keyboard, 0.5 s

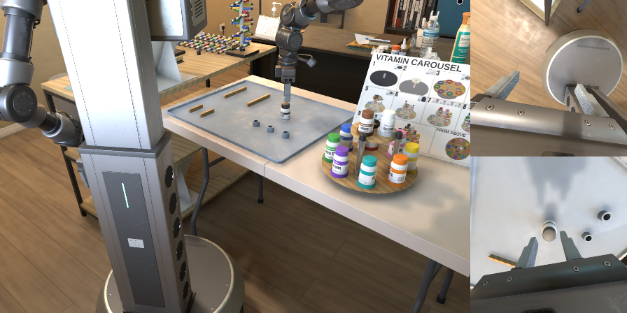R 176 552 1355, 0 100 0, -7 0 -100, 45. L -507 789 1140, 4 100 8, 95 -2 -30, 110. Base. Camera 1373, -2 51 86, 100 3 0

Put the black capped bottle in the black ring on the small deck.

R> a3 f22
